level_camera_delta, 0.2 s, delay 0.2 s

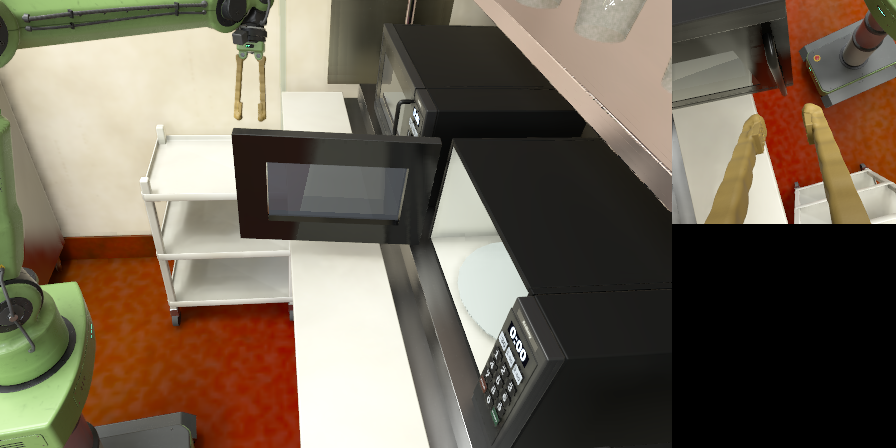R -164 590 1049, -1 90 -43, -100 -1 -1, 36. Camera 1898, 4 66 75, 100 -6 0

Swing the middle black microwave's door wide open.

done
